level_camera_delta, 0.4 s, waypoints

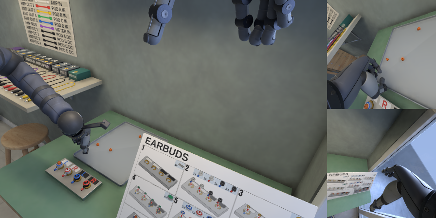R 47 36 235, 0 100 0, 93 0 37, 96, tips 15 -12 123, 21 106 124, 4 106 125, -13 107 122, -28 104 102. L -271 567 649, 0 100 -1, 19 -1 -98, 6, tips 17 -32 106, 18 -62 108, 6 -44 74, -10 -40 66, -21 -39 60. Base. Camera 618, 3 49 87, 100 -6 0

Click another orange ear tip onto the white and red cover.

R500500500 L569519552501508500501t500500500i500500500m500500500r500500500l500500500 B500500500
